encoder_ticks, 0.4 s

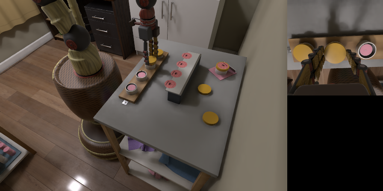R joints 6 -19 32 116 0 50 16, 399 -38 75, 1 0 -100, -38 -93 0, 58. Torso joints 32. Base. Camera 476 -729 601, -12 64 -76, 99 10 -7
2118,1837,2409,3371,2049,2615,2231,58,32,0,0,2048

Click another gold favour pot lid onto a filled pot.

2117,1838,2421,3382,2050,2592,2231,48,32,0,0,2048
